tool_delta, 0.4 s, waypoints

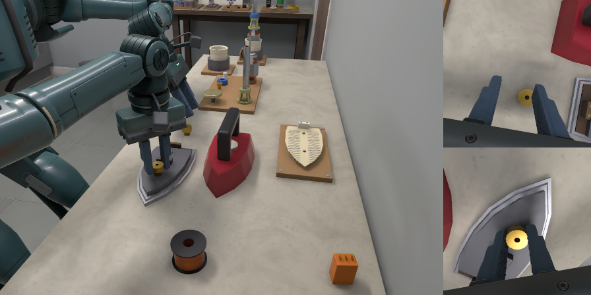R -123 357 531, -1 100 1, -83 0 -57, 24. L -75 337 749, 44 89 -8, -18 0 -98, 38. Base. Camera 401, 0 51 86, 100 0 0

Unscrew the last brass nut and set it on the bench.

R500500500500500500477 L505494494500514501500
